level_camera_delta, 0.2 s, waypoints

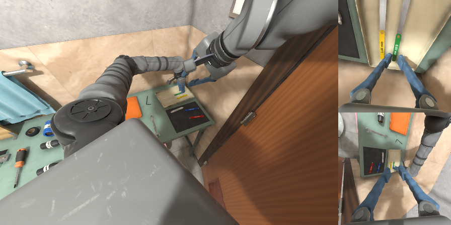R 74 247 355, -30 80 53, -58 -59 56, 24. L 103 606 707, 22 97 11, -44 0 90, 19. Camera 638, 0 79 62, 100 0 0

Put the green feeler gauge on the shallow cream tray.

R500500500 L490440470499500500500
